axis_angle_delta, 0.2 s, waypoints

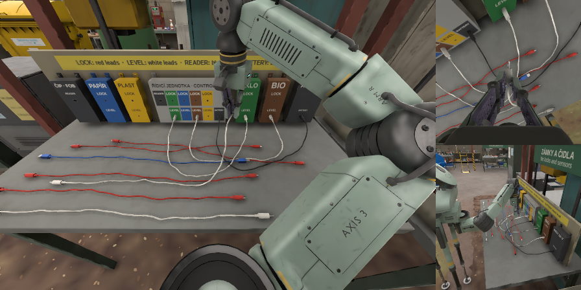R 659 -48 176, 13 -8 -99, -49 -87 0, 12. Base. Head 0 42. Camera 240 0 408, 74 0 -67, 0 -100 0

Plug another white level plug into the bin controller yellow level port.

position: 3.1 3.0 -0.7; rotation: 0.00 -0.11 0.99 9.1; gripper: 0.0
base: 0.0 0.0 0.0
